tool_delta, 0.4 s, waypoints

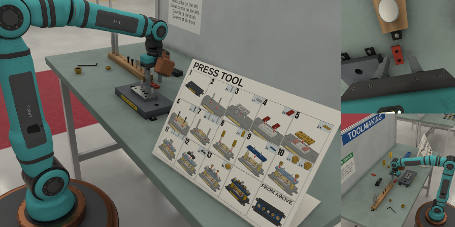R -56 522 1249, 0 100 0, 82 0 58, 48. Base. Camera 1418, 1 48 88, 100 -3 0

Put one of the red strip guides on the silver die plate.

R500500512500500500500 B500500500
